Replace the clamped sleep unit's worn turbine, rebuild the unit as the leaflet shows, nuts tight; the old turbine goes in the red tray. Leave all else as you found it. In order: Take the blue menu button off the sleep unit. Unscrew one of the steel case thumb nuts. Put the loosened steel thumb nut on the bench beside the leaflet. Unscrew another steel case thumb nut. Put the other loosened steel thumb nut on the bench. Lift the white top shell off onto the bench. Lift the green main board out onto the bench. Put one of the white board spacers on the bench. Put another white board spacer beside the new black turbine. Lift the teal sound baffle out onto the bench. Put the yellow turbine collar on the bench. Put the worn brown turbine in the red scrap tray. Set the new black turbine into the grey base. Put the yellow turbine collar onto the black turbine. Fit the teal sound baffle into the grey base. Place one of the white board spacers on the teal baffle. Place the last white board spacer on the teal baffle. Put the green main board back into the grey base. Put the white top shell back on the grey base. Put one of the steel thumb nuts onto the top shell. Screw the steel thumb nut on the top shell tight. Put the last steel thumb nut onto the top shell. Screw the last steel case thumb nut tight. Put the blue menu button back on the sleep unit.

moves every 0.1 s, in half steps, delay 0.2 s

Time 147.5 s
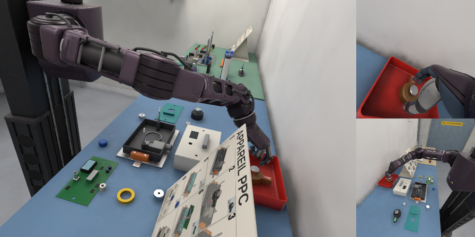C530 R567602388500600500583500445051t513508604i520571605m505572606r492534555l482533550e493538365

R456488609500488500500
R455490611500490500500
R454492610500490500500
R454496610500490503500
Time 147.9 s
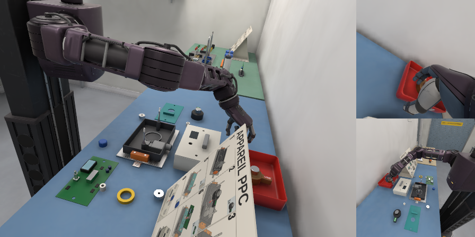C530 R559599409501600500587499451051t513508604i520571605m505572606r492534555l482532550e495536372

R456498609500490503500
R456498609500490500500
R456498609500490500500
R454500610500488500500
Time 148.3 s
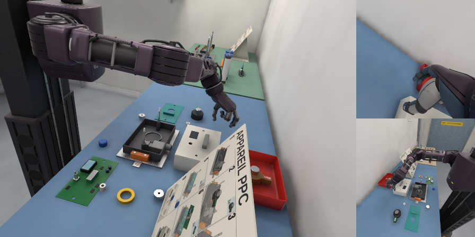C530 R550598431500600500590500457051t513508604i520571605m505572606r492534555l482532550e499537383

R454502610500488500500
R453508608500490500500
R456512603500490500500e496490592
R462516588500492500500e491500576
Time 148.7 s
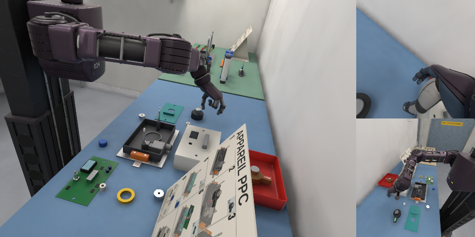C530 R542599452500600500594500465051t513508604i520571605m505572606r492534555l482532550e500535400

R474520564e490508556
R483520536e493514533
R492512516502498499500
R497504505
